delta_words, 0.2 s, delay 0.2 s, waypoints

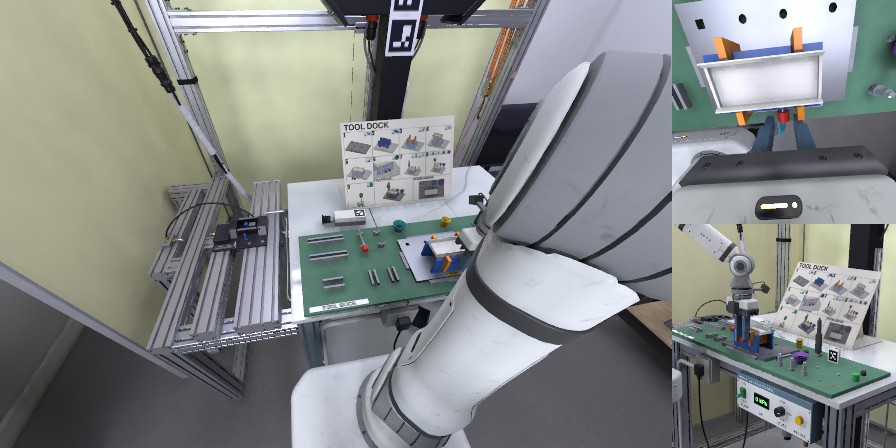R 340 485 349, 0 100 0, 99 0 15, 26. Camera 562, 0 70 72, 100 0 0

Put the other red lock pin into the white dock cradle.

R left 60 up 45 away 21 ccw 1 open 7
